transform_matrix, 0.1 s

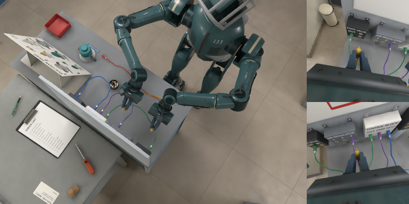R 628 -138 1093, 61 0 -79, 2 -100 1, 13. L 629 42 1096, 61 2 -79, 2 -100 -1, 13. Base. Camera 874 190 2431, -25 -16 -95, -59 81 2
right matrix: 0.793 0.019 0.609 0.628 0.023 -1.000 0.001 -0.138 0.608 0.013 -0.793 1.093; gripper: 0.013
left matrix: 0.791 0.016 0.612 0.629 0.004 -1.000 0.021 0.042 0.612 -0.014 -0.791 1.096; gripper: 0.013
base: 0.000 0.000 0.000

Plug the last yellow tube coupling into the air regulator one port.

right matrix: 0.791 0.019 0.612 0.626 0.023 -1.000 0.001 -0.139 0.612 0.013 -0.791 1.095; gripper: 0.000
left matrix: 0.788 0.016 0.615 0.627 0.004 -1.000 0.021 0.042 0.615 -0.015 -0.788 1.099; gripper: 0.000
base: 0.003 0.002 0.002
